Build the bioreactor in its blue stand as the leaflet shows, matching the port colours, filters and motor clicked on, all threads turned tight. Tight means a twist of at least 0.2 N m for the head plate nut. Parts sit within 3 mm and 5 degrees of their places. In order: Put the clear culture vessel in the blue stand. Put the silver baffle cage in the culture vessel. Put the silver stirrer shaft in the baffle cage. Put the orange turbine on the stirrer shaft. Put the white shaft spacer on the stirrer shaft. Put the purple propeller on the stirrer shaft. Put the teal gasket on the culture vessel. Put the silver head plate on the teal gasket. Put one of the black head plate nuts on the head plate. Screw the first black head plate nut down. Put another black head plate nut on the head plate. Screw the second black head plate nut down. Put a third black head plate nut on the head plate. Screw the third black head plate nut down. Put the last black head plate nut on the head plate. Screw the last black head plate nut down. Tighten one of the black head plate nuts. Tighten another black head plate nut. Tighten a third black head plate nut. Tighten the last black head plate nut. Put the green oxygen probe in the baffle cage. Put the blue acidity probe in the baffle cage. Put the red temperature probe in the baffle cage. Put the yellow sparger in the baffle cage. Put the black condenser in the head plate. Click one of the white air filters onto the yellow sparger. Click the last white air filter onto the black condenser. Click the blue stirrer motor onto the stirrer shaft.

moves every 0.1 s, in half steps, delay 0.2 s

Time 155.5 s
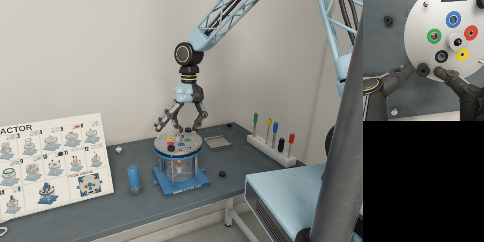C521 R504587453495600492403493477037t500469676i530622659m500529678r470621660e585448408

R498494499
hold
hold
hold
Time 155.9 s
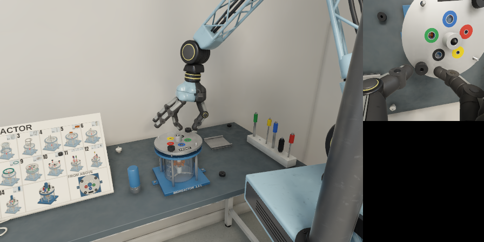C521 R504585453487599496403487478037t500469676i530625657m500529678r470624657e588446403

R487500477501500503500
R474498458
R464494457
R459494472t500503500
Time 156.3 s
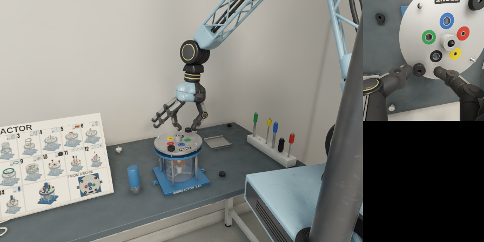C521 R502585450486599496404486478039t500467676i530625657m500529678r470624657e588446403

R455490496t500504500
R458488514t500504500
R471492531t500502500
R489500541
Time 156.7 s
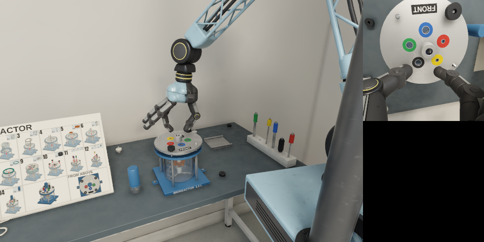C521 R494583446486599496404486478038t500468676i530625657m500529678r470624657e585445401

R510508541t500499500
R527514538
R537512523
R542510505e523496499
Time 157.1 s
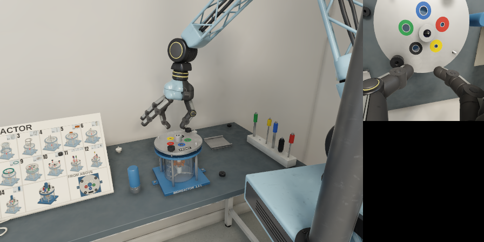C521 R493583454486599496404486478035t500471676i530625657m500529678r470624657e583448407

R537508483t500494502e521492486
R530506466t500492502
R514506450t500492502
R496508448498500499500t500494502
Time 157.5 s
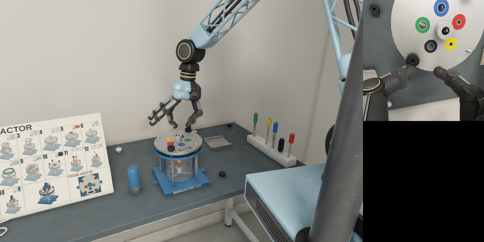C521 R500584455486599497404486477034t500472675i530625657m500529678r470624657e587447407

R478506459
R464500474
R456492492t500502500
R456488511t500505500
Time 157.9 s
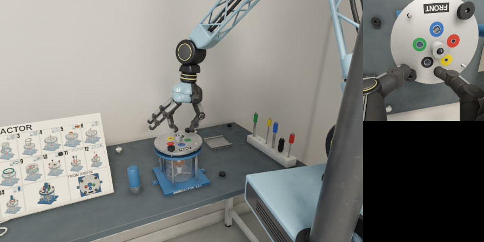C521 R499584447487599496404487477043t500463677i530625657m500529678r470624657e587445401

R469492530t500505500
R485498546t500505499
R509508543
R526512536
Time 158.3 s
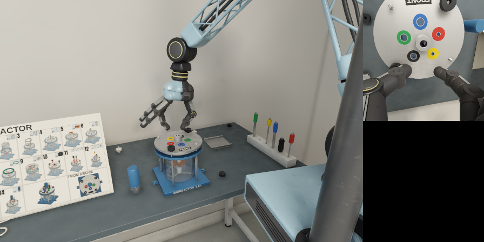C521 R492583449487599496404486478039t500467677i530625657m500529678r470624657e584447405

R537514521
R541512505t500496501
R537508485
R528506465t500492502
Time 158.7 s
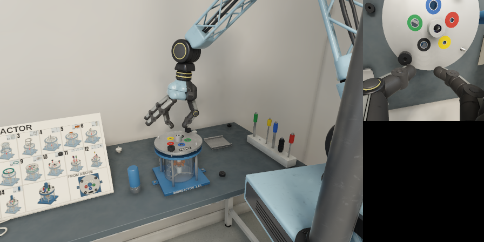C521 R496584456486599496404486477032t500474674i530625657m500529678r470624657e585449408

R514506452t500492502
R496506448t500493502
R476504457
R463500471t500499501
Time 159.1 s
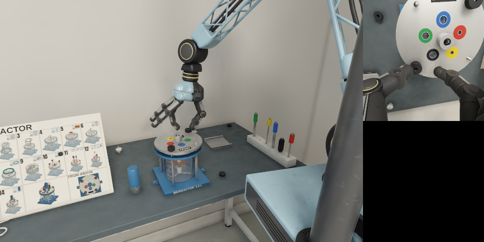C521 R501584451487599497404486477039t500467675i530625657m500529678r470624657e588446404

R457492490t500502500
R456488511t500504500
R467492529t500505500
R483498545t500506500
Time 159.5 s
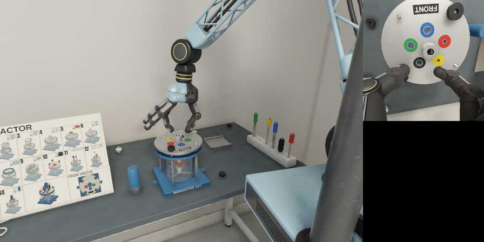C521 R495583446487599496403487478043t500463677i530625657m500529678r470624657e585446402

R509510543t500504499
R526512536t500502499
R537512521
R541510505
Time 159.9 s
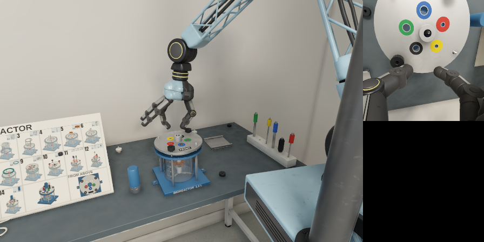C521 R493584454487599496404486477035t500471676i530625657m500529678r470624657e583449408

R537508485t500495501
R528506465t500493502
R514506452t500492502
R496506448
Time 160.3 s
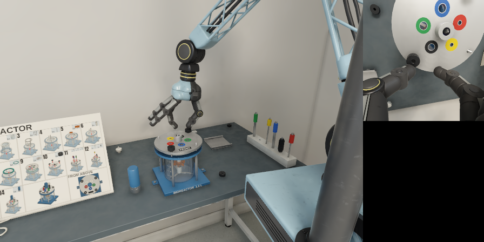C521 R500585455486599496404486477034t500472674i530625657m500529678r470624657e587448407

R476504457
R463498471t500500501
R454490491t500503500
R455488510t500505500
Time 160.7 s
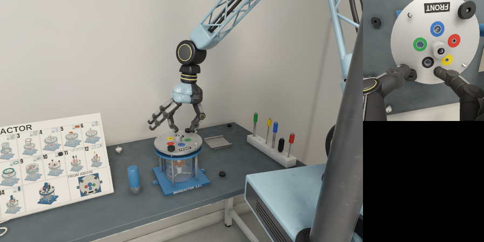C521 R499585447487599496404487477043t500463677i530625657m500529678r470624657e587445402

R467492529t500506500
R483498545t500505499
R509508543
R526512536
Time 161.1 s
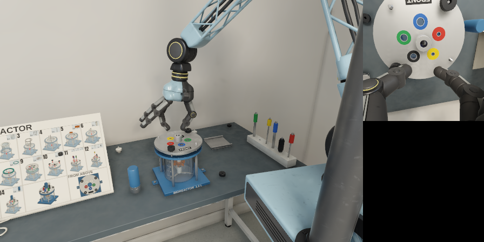C521 R492583450487599496403486478039t500467677i530625657m500529678r470624657e583447405

R537514521
R541510505t500496501
R535506482
R526506464t500493502
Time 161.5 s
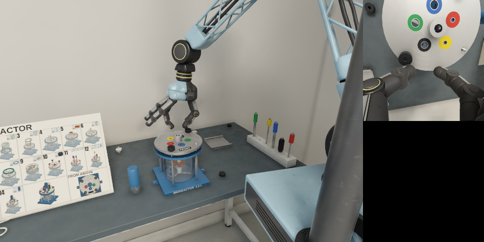C521 R497585456486599496404486477032t500474674i530625657m500529678r470624657e585449409

R514506452t500493502
R495508450t500494502
R476504457
R463498471
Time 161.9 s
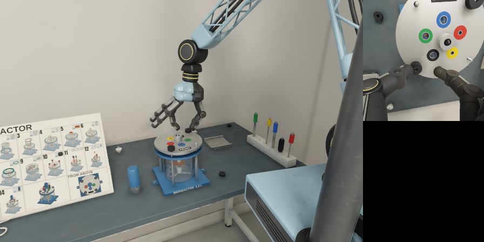C521 R502585450487599497404486477039t500467676i530625657m500529678r470624657e588446404

R454492491t500503500
R455488510t500505500
R467492529t500506499
R483498545t500506499
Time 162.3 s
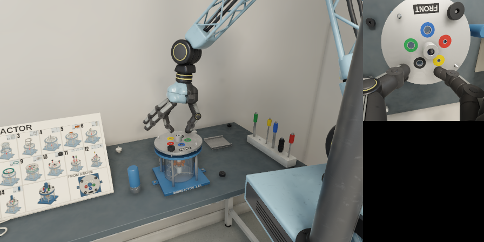C521 R495584446487599496403487478043t500463677i530625657m500529678r470624657e585446402

R509508543t500503499
R526512536
R537514521
R541510505t500496501
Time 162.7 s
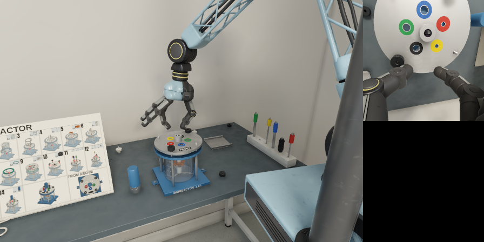C521 R493584454487599496404486477036t500470676i530625657m500529678r470624657e583449408

R535508484t500494502
R529506469t500493502
R526506473t500492502
R523506487
